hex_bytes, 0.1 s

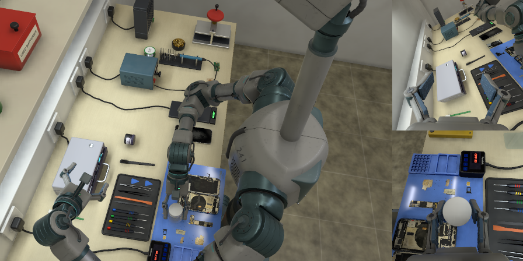R 30 1126 415, -1 78 -63, -100 1 3, 51. L -225 934 452, 17 48 86, 84 38 -38, 96. Camera 1165, 7 83 56, 100 -9 0

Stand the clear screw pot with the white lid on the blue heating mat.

7F37FD818800800800913800800800800800800000
